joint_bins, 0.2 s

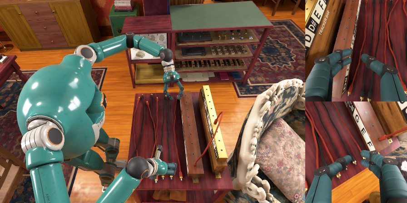R joints 39 69 -19 123 69 -70 69, 482 -233 105, 43 35 -83, 88 -38 30, 20, tips 0 -19 145, 12 18 146, -12 18 147. L joints 68 68 -46 103 100 -59 46, 528 143 136, 20 -61 -77, -98 -12 -15, 21, tips 0 20 145, 12 -18 146, -12 -18 147. Torso joints 450. Base. Camera 474 -530 888, -7 65 -76, 100 4 -6

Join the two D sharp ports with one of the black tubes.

152 123 109 119 134 102 115 42 128 128 128 128 128 128 128 128 128 140 135 112 142 107 100 144 42 128 128 128 128 128 128 128 128 128 128 128 128 128
